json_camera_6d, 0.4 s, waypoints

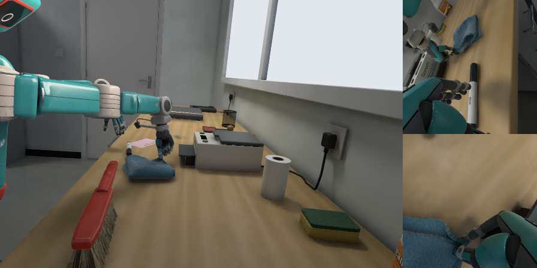R -126 77 792, 2 91 -41, 15 40 90, 0, tips 10 23 83, 11 34 83, 4 29 42, -7 28 37, -14 28 33. L -325 -11 916, -9 97 22, -82 -20 53, 63, tips 10 8 81, 14 -68 82, 3 -70 83, -9 -70 81, -18 -67 68. Camera 287, 9 -97 -22
{"right": {"position": [-0.126, 0.077, 0.792], "rotation": [-0.989, 0.074, 0.129, 0.148, 0.400, 0.905], "gripper": 0.000, "thumb": [0.010, 0.023, 0.083], "index": [0.011, 0.034, 0.083], "middle": [0.004, 0.029, 0.042], "ring": [-0.007, 0.028, 0.037], "little": [-0.014, 0.028, 0.033]}, "left": {"position": [-0.325, -0.011, 0.916], "rotation": [-0.558, 0.134, -0.819, -0.825, -0.197, 0.530], "gripper": 0.063, "thumb": [0.010, 0.008, 0.081], "index": [0.014, -0.068, 0.082], "middle": [0.003, -0.070, 0.083], "ring": [-0.009, -0.070, 0.081], "little": [-0.018, -0.067, 0.068]}}

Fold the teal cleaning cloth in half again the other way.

{"right": {"position": [-0.125, 0.073, 0.791], "rotation": [-0.989, 0.071, 0.132, 0.149, 0.396, 0.906], "gripper": 0.020, "thumb": [0.010, 0.009, 0.082], "index": [0.010, 0.053, 0.082], "middle": [0.004, 0.029, 0.047], "ring": [-0.007, 0.027, 0.042], "little": [-0.013, 0.026, 0.039]}, "left": {"position": [-0.325, -0.011, 0.917], "rotation": [-0.558, 0.134, -0.819, -0.825, -0.198, 0.530], "gripper": 0.063, "thumb": [0.010, 0.007, 0.081], "index": [0.014, -0.070, 0.082], "middle": [0.003, -0.070, 0.083], "ring": [-0.008, -0.070, 0.080], "little": [-0.018, -0.067, 0.068]}}
